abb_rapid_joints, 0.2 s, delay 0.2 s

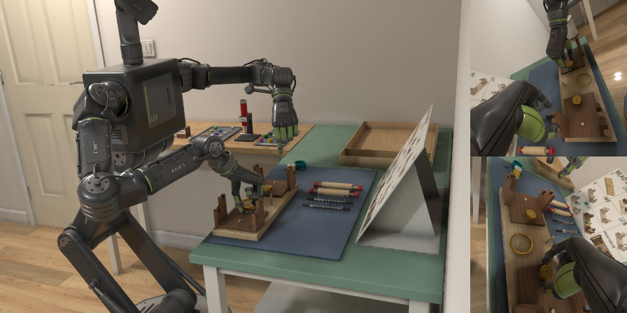R joints 43 48 -56 120 55 -64 11, 418 -107 58, 0 1 -100, 64 77 1, 17, tips 6 24 125, 24 67 126, 7 45 69, -10 42 62, -21 41 56. L joints 80 50 -79 111 92 -59 -11, 445 102 163, 0 0 -100, -35 94 0, 19, tips 15 -23 124, 15 -71 126, 6 -43 74, -10 -40 66, -22 -39 60. Torso joints 405. Base. Camera 927 -1214 608, -41 85 -31, 91 41 -9
T_ROB_R: MoveAbsJ [43.2,47.6,-56.1,120.2,55.5,-64.2,11.4], vmax, fine, tool0;
T_ROB_R: g_MoveTo 17.3;
T_ROB_R: Set_thumb [5.8,23.5,124.6];
T_ROB_R: Set_index [24.4,67.1,125.8];
T_ROB_R: Set_middle [6.6,44.6,69.1];
T_ROB_R: Set_ring [-9.8,41.9,61.8];
T_ROB_R: Set_little [-21.3,40.9,56.0];
T_ROB_L: MoveAbsJ [80.3,49.6,-78.6,110.6,91.9,-59.5,-10.6], vmax, fine, tool0;
T_ROB_L: g_MoveTo 18.6;
T_ROB_L: Set_thumb [15.2,-23.3,124.3];
T_ROB_L: Set_index [15.2,-70.5,125.7];
T_ROB_L: Set_middle [5.9,-43.3,73.8];
T_ROB_L: Set_ring [-9.8,-40.1,65.8];
T_ROB_L: Set_little [-21.7,-39.1,59.6];
Set_torso [405.4];
Set_base [0.0,0.0,0.0];

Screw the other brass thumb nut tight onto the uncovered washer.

T_ROB_R: g_MoveTo 0.0;
T_ROB_R: Set_thumb [7.2,41.9,123.7];
T_ROB_R: Set_index [24.9,48.4,122.9];
T_ROB_R: Set_middle [6.6,44.6,68.3];
T_ROB_R: Set_ring [-9.8,41.9,61.9];
T_ROB_R: Set_little [-21.8,40.9,56.1];
T_ROB_L: g_MoveTo 18.3;
T_ROB_L: Set_thumb [14.6,-23.0,124.2];
T_ROB_L: Set_index [15.8,-70.2,125.4];
T_ROB_L: Set_middle [5.8,-43.3,73.8];
T_ROB_L: Set_ring [-9.8,-40.1,65.3];
T_ROB_L: Set_little [-21.6,-39.1,59.7];
Set_base [0.1,0.0,0.0];
